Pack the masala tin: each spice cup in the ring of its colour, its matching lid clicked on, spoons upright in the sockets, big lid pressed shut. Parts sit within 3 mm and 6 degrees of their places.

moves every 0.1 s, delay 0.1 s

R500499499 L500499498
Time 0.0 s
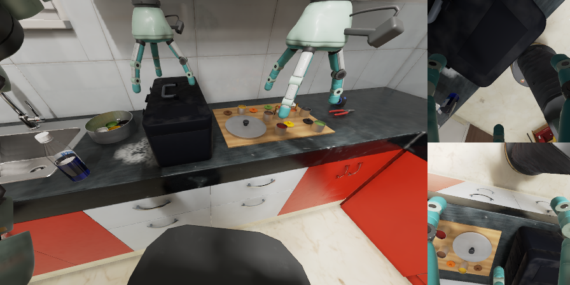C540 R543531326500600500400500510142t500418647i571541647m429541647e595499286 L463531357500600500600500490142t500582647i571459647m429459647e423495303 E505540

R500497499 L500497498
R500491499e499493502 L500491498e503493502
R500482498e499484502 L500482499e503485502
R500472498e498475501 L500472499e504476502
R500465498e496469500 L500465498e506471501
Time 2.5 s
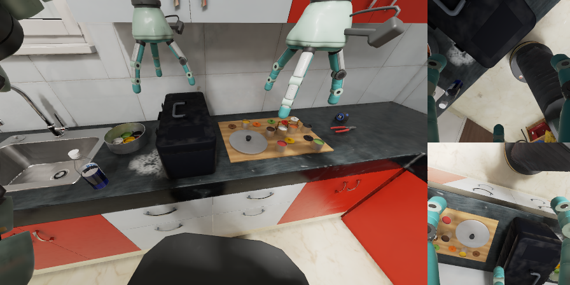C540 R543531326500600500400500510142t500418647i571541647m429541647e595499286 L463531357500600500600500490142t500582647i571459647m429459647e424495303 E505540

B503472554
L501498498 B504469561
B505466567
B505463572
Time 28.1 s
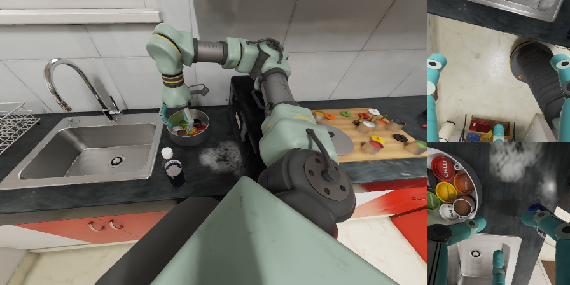C548 R471582348500600500467500406060t500472647i537521646m463521647e539537363 L375528278500600500567500574142t500582647i571459647m429459647e394492214 E452548

R512459461
R509467470500497500500
R506479481
hold
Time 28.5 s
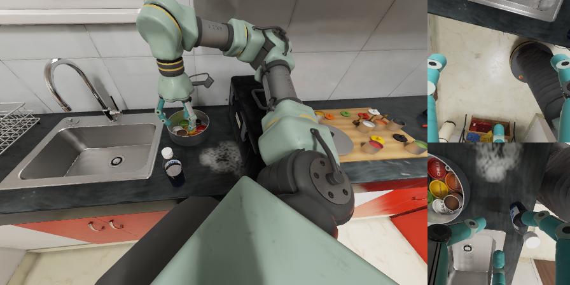C548 R474571338500600501470500405060t500472647i537521646m463521647e538531362 L375528278500600500567500574142t500582647i571459647m429459647e394492214 E452548

R502495495
hold
hold
hold
B499499500
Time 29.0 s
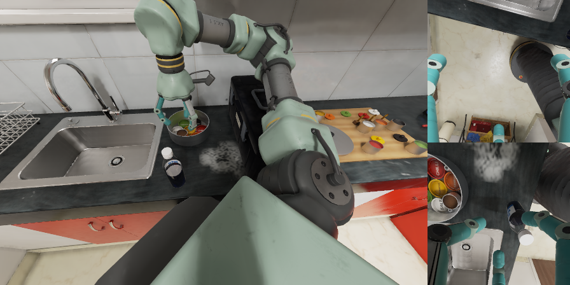C548 R475570337500600500470500405060t500472647i537521646m463521647e538530362 L375528278500600500567500574142t500582647i571459647m429459647e394492214 E452548

B495496500
B488491501
R503499498500500500500 B482486501
B476481501
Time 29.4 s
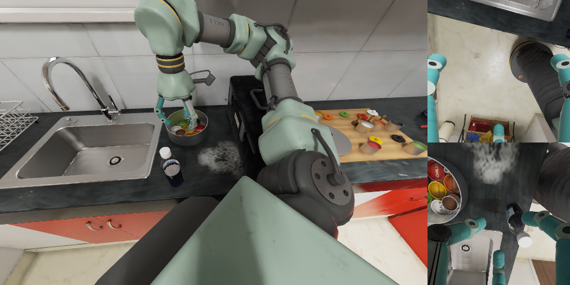C548 R476571337500600500470500405060t500472647i537521646m463521647e540530361 L375529278501600500567500574142t500582647i571459647m429459647e396492213 E452548

B470476501
B465472502
R502499501 B460468502
B456465502
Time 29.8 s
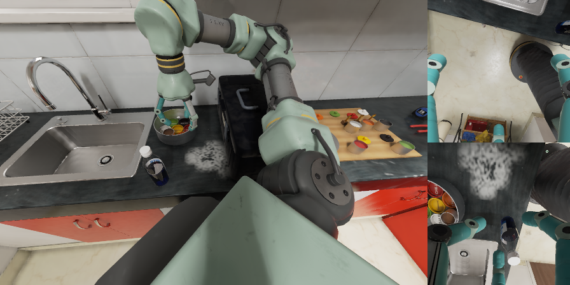C548 R475570337500600500470500405060t500472647i537521646m463521647e539530362 L375528278500600500567500574142t500582647i571459647m429459647e394492213 E452548

B452462502
B449460502
B446457502
B445456502
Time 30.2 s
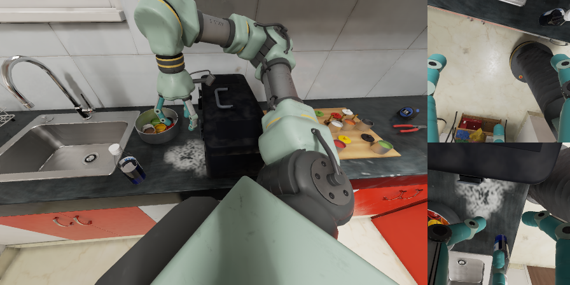C548 R475570337500600500470500405060t500472647i537521646m463521647e538530362 L375528278500600500567500574142t500582647i571459647m429459647e394492213 E452548

R501499499 B443455503
B443454503
B443454502
B444455502
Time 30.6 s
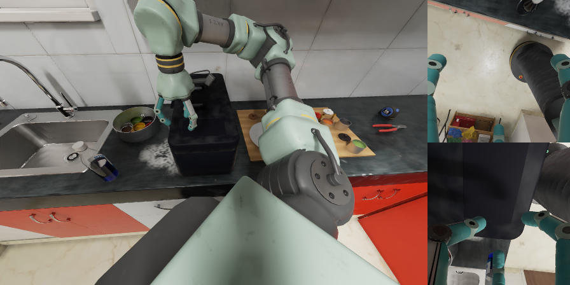C548 R475570337500600500470500405060t500472647i537521646m463521647e538530362 L375528278500600500567500574142t500582647i571459647m429459647e394492214 E452548

B445457502
B447458503
B450460502
B454463502
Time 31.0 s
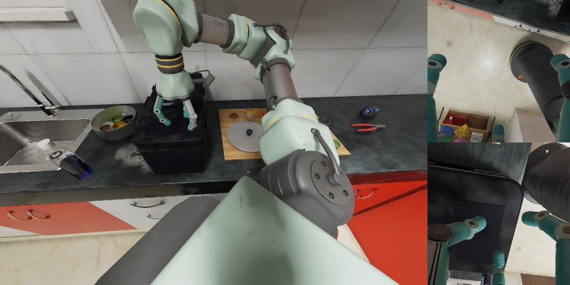C548 R474570337500600500470500405060t500472647i537521646m463521647e537530362 L375528278500600500567500574142t500582647i571459647m429459647e393493214 E452548

B458467502
B462470502
B467474501
B473479501
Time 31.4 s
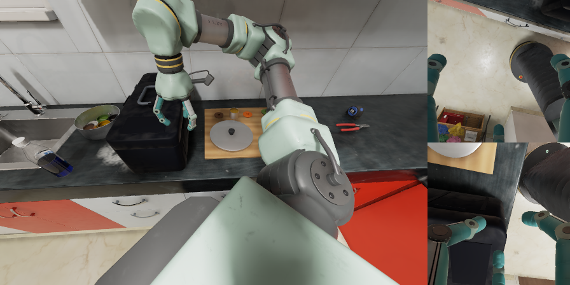C548 R474571337500600500470500405060t500472647i537521646m463521647e536530362 L374528278500600500567500574142t500582647i571459647m429459647e393493214 E452548

B479483501
B485488501
B491493501
hold
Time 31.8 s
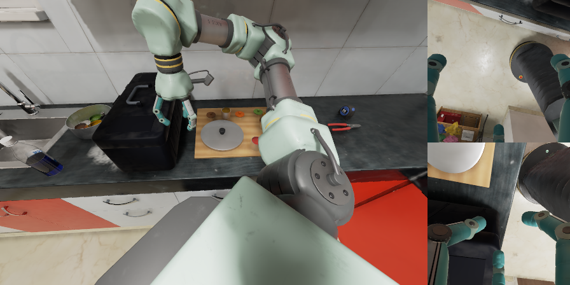C548 R474571337500600500470500405060t500472647i537521646m463521647e536530362 L374528278500600500567500574142t500582647i571459647m429459647e392493214 E452548

hold
hold
hold
hold
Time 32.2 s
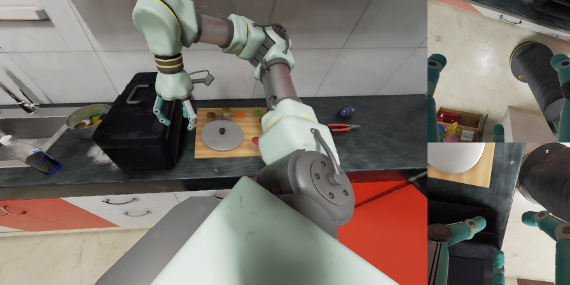C548 R475571337500600500470500405060t500472647i537521646m463521647e538530362 L375528278500600500567500574142t500582647i571459647m429459647e394493214 E452548

hold
hold
hold
hold
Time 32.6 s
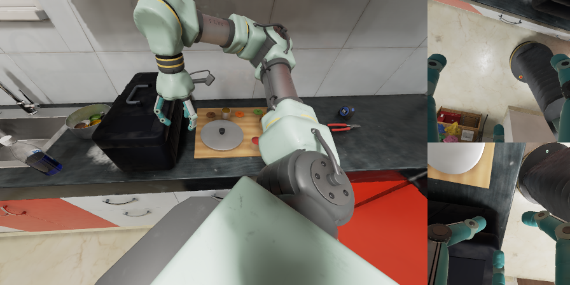C548 R475570337500600500470500405060t500472647i537521646m463521647e538530362 L375528278500600500567500574142t500582647i571459647m429459647e394492214 E452548

R511505503500499500500 L500499498
R524511507
R540519514500498500500
R551524518500497500500
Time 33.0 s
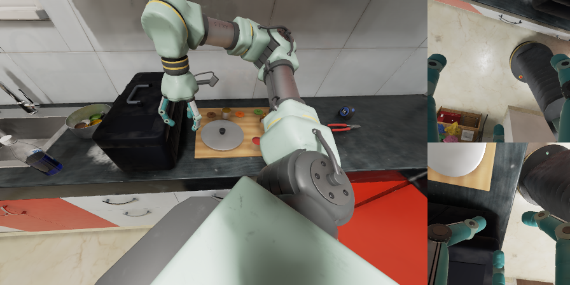C548 R480573339500600500471500404060t500472647i537521646m463521647e545533362 L375528278500600500567500574142t500582647i571459647m429459647e394492214 E452548

R558529521500496500500
R561531522500496500500
R561531522500496500500
R561531522500495500500
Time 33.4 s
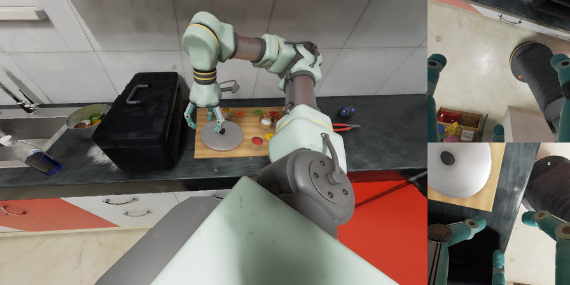C548 R498583347500600500475500403060t500472647i537521646m463521647e565541357 L375528278500600500567500574142t500582647i571459647m429459647e394492214 E452548

R561531522
R562531522501495499500
R562531522501496499500
R562531522501496499500
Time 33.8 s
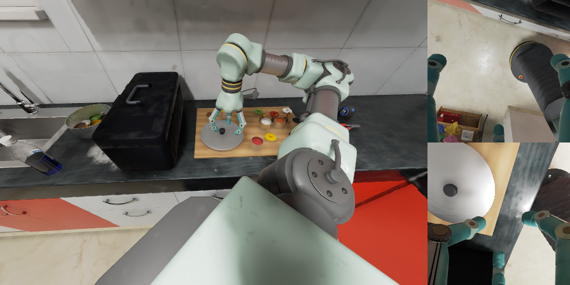C548 R517593354500600500480500402060t500472647i537522646m463521647e585549347 L375528278500600500567500574142t500582647i571459647m429459647e393492214 E452548

R562531522500496499500
R562531522500496500500
R562530522500496500500e538516459
R559529521501496500500
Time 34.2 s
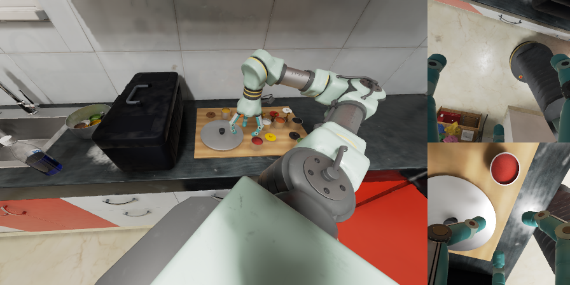C548 R536603362499600499484499401060t500472647i537522646m463521647e600555334 L374528278500600500567500574142t500582647i571459647m429459647e393492214 E452548

R551525518501496499500
R540520514501497499500
R525512508
hold
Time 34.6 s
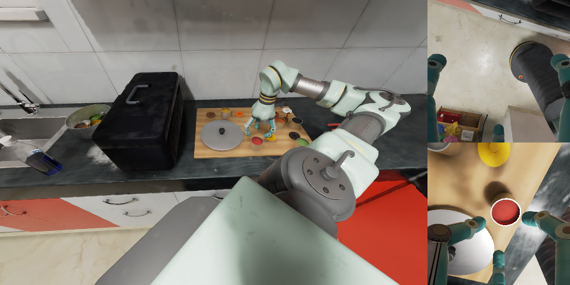C548 R549611367500600500488499401060t500472647i537522646m463521647e606557326 L374528278500600500567500574142t500582647i571459647m429459647e393493214 E452548

hold
hold
hold
R501507499
R501516499
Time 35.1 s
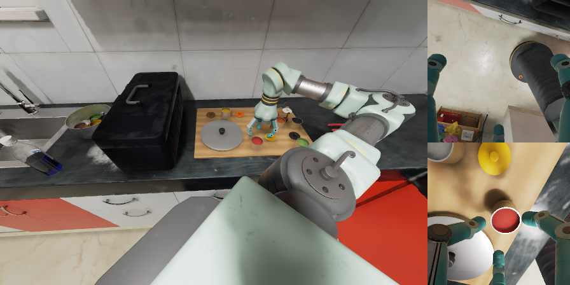C548 R551611367500600500488500401060t500472647i537522646m463521647e607557325 L374528278500600500567500574142t500582647i571459647m429459647e393493214 E452548

R501525499
R500528498e500507500
R500526498
R500521498
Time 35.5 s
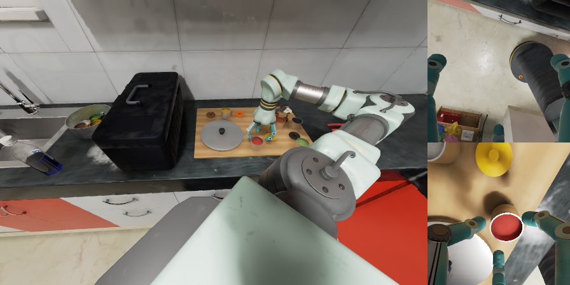C548 R551619367500600500488500401060t500472647i537522646m463521647e607559325 L374528278500600500567500574142t500582647i571459647m429459647e393493214 E452548

R500513499
hold
hold
hold
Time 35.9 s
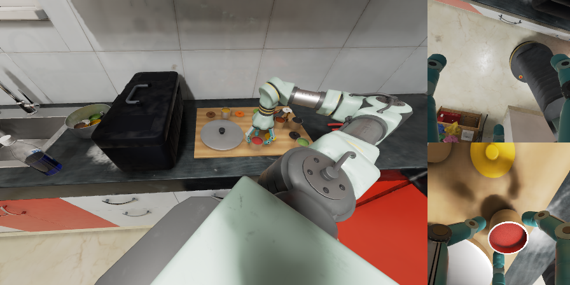C548 R551623367500600500488500401060t500472647i537522646m463521647e607559325 L374527278500600500567500574142t500582647i571459647m429459647e394492214 E452548

hold
Rt500509500i494496500m506497500
hold
hold
Ri496498500m505497500
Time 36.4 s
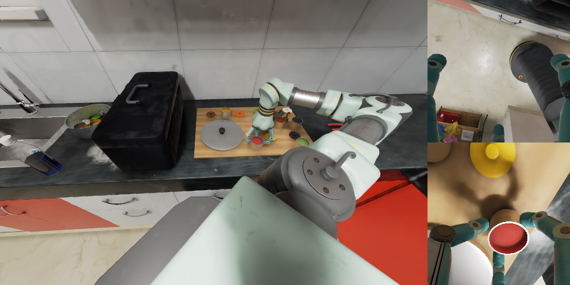C548 R551623367500600500488500401050t500479647i534519646m466519647e607559325 L374527278500600500567500574142t500582647i571459647m429459647e394492214 E452548

Rt500502500i493498500m508496499
Rt500503500i491497500m510495499
Ri489496499m512495497
Rt500504499i487496498m514495497
Rt500505498i486496497m515495496
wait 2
R500485499
R500469499
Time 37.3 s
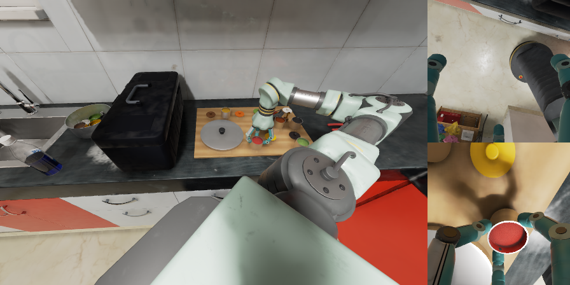C548 R551623368500600500488500401047t500481647i533518648m467518647e607559325 L374527278500600500567500574142t500582647i571459647m429459647e394492214 E452548

R499449498
R496436497500499500500e497489506
R485436493500495500500e491489514
R471443488500490500500e481489525
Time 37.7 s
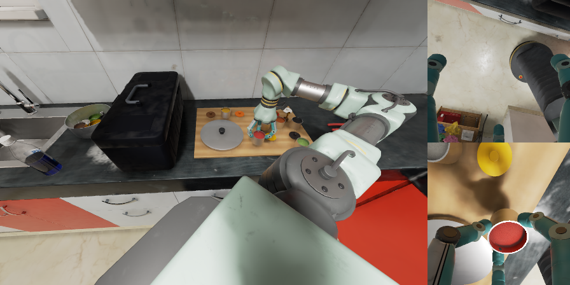C548 R550609367500600500488500401047t500481647i533518648m467518647e606556326 L374528278500600500567500574142t500582647i571459647m429459647e393492214 E452548

R455454483500485500500
R444462479500482500500
R437467477499480500500
R434468475499479500500
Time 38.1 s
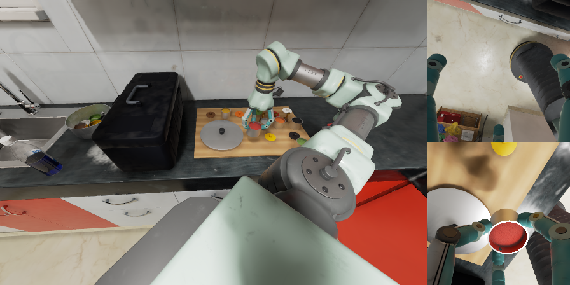C548 R537595363500600501504501400047t500481647i533518648m467518647e597553337 L374528278500600500567500574142t500582647i571459647m429459647e393493214 E452548

R433469474500478500500
R433469474500478500500
R433469474500478500500
R432469475500478500500e431475537
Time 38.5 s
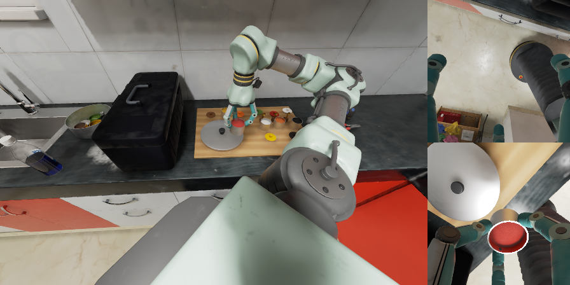C548 R516586356500600500527500404047t500481647i533518648m467518647e580547351 L374528278500600500567500574142t500582647i571459647m429459647e393492214 E452548

R432469475500478500500e427473532
R432468475500478500500
R433468474500478500500
R433468474500478501500
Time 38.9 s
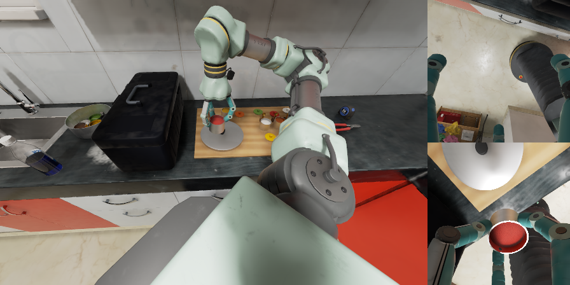C548 R495576348501600501549500413047t500481647i533518648m467518647e557539360 L375528278500600500567500574142t500582647i571459647m429459647e394492214 E452548

R433469474499478501500
R435470475499479501500
R444474478500482500500
R456480483500486500500
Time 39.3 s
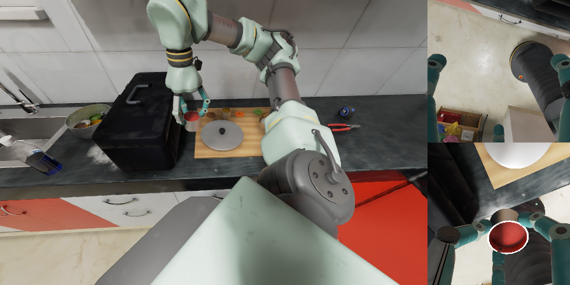C548 R475567341500600500568500426047t500481647i533518648m467518647e535530362 L375528278500600500567500574142t500582647i571459647m429459647e394492214 E452548

R473487488
hold
R496496497500498501500
hold
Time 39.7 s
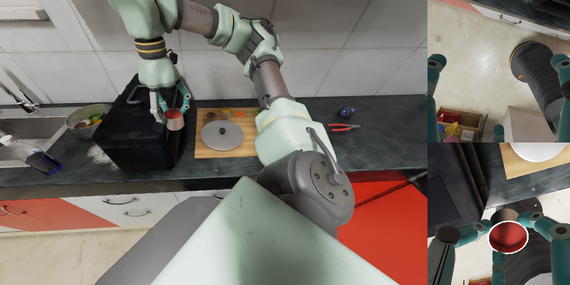C548 R466564338501600500574499433047t500481647i533518648m467518647e528527361 L375528278500600500567500574142t500582647i571459647m429459647e394492214 E452548

hold
hold
hold
B503502500
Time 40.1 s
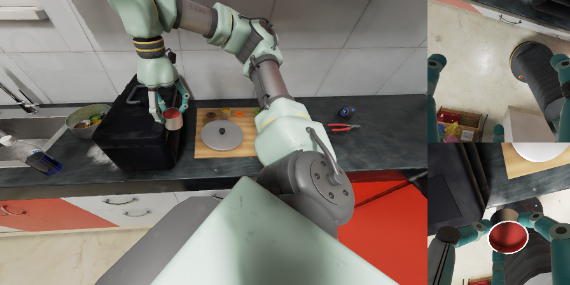C548 R465563338500600500575500434047t500481647i533518648m467518647e528527361 L375528278500600500567500574142t500582647i571459647m429459647e394492214 E452548

B507506500
B513510500
B518515500
B524519500
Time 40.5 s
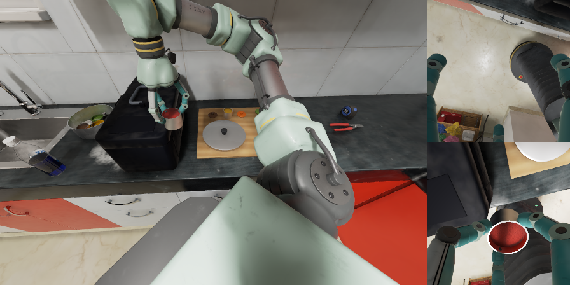C548 R465563338500600500575500433047t500481647i533518648m467518647e526527361 L374528278500600500567500574142t500582647i571459647m429459647e392493214 E452548

B528523500
B533526500
B537530500
B541533500
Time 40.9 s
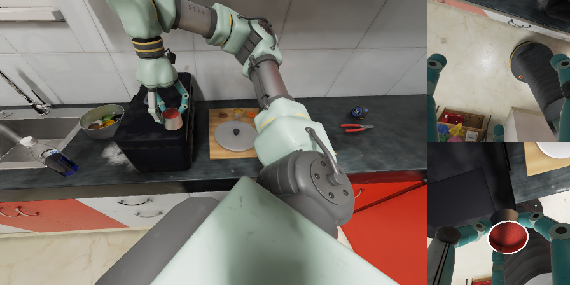C548 R465563338500600500575500433047t500481647i533518648m467518647e527527361 L374528278500600500567500574142t500582647i571459647m429459647e393492214 E452548

B544536500
B548538500
B551541501
B553543501
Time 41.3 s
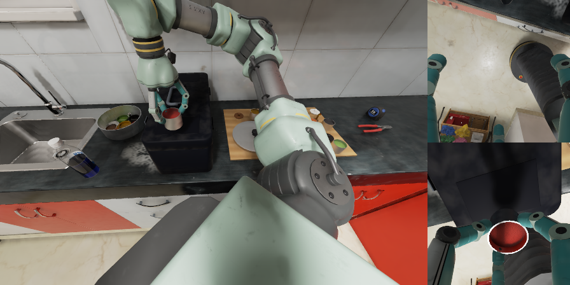C548 R465563338500600500575500433047t500481647i533518648m467518647e527527361 L374528278500600500567500574142t500582647i571459647m429459647e393492214 E452548

B554544500
B555544500
B556545500
R501498498 B557545500
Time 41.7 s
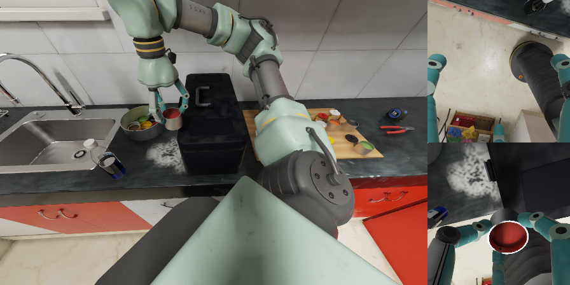C548 R465563338500600500575500433047t500481647i533518648m467518647e528527361 L375528278500600500567500574142t500582647i571459647m429459647e394492214 E452548

B556545500
B555544501
B553543500
B552542500
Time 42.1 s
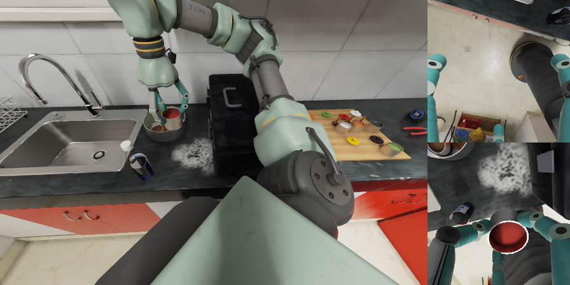C548 R466563338500600500575500433047t500481647i533518648m467518647e528527361 L375528278500600500567500574142t500582647i571459647m429459647e394492213 E452548

B549540500
B546537501
B543534500
B539531500
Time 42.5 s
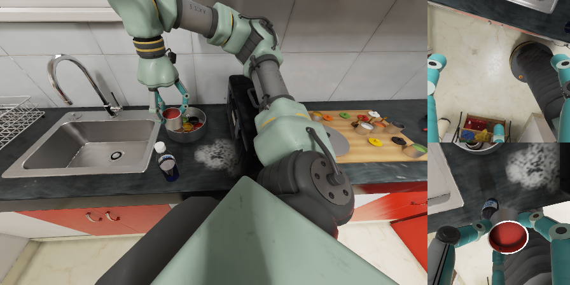C548 R466563338500600500575500433047t500481647i533518648m467518647e528527361 L375528278500600500567500574142t500582647i571459647m429459647e395492213 E452548

B535528500
B530525500
B526521500
B520516500
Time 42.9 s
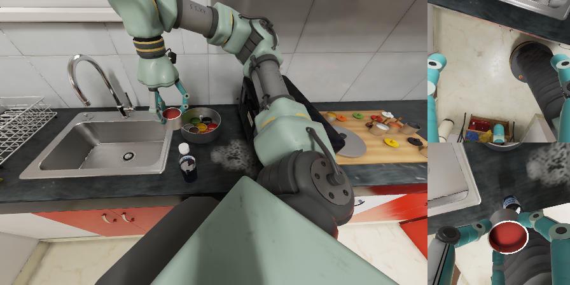C548 R466563338500600500575500433047t500481647i533518648m467518647e529527361 L375528278500600500567500574142t500582647i571459647m429459647e395492213 E452548

B515512500
B510508500
hold
hold
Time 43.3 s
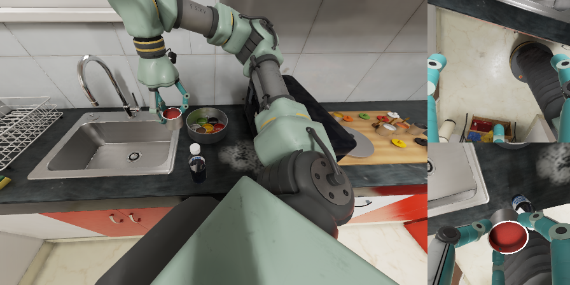C548 R466563338500600500575500433047t500481647i533518648m467518647e529527361 L375528277500600500567500574142t500582647i571459647m429459647e395492213 E452548

hold
hold
hold
hold
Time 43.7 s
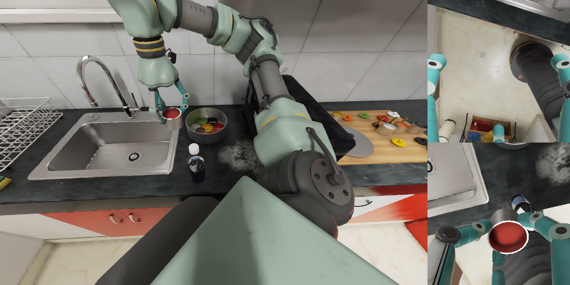C548 R465563338500600500575500433047t500481647i533518648m467518647e527527361 L375528278500600500567500574142t500582647i571459647m429459647e393492214 E452548

hold
hold
hold
R506507506500497500500
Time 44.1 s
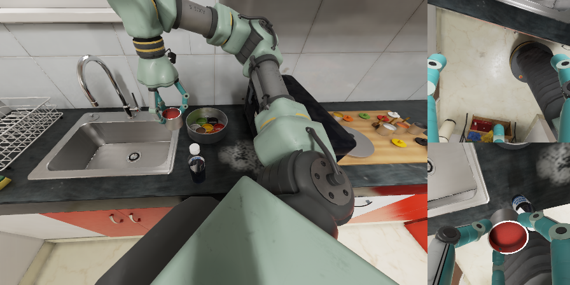C548 R465563338500600500575500433047t500481647i533518648m467518647e528527361 L375528278500600500567500574142t500582647i571459647m429459647e394492214 E452548

R511517514500493500500
R517530525500488500500
R522538533500485500500
R527542540500483500500
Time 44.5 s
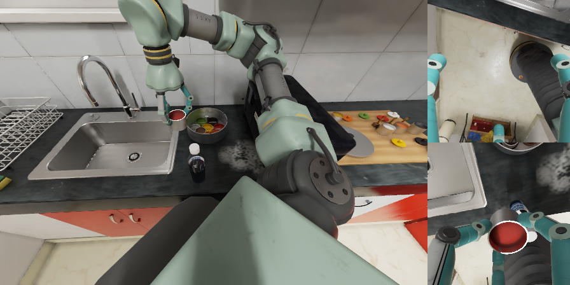C548 R469571344500600500581500441047t500481647i533518648m467518647e534532362 L375528278500600500567500574142t500582647i571459647m429459647e394492214 E452548

R529542543501483500500
R531538546501482500500
R532535547501481500500
R534530550501480500500
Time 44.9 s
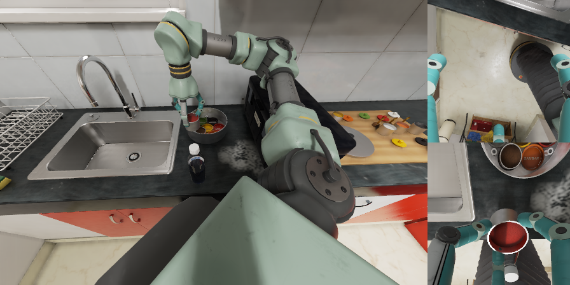C548 R478584358500600500591500458047t500481647i533518648m467518647e547539362 L375528278500600500567500574142t500582647i571459647m429459647e394492213 E452548

R535527552500480500500
R536524553500480500500
R536523554500480500500
R537523554501481500500 L500500498
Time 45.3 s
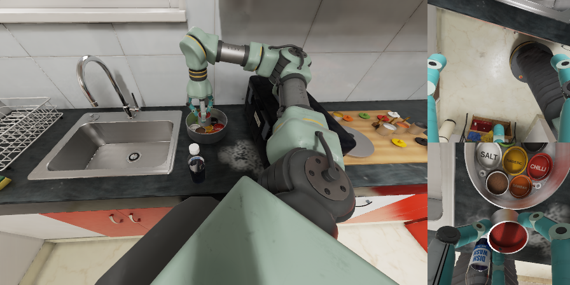C548 R489592375500600499598500478047t500481647i533518648m467518647e557543360 L375528278500600500567500574142t500582647i571459647m429459647e394492213 E452548

R536523553501481500500
R535522551501481500500
R531521546501482500500
R524521535501486500500
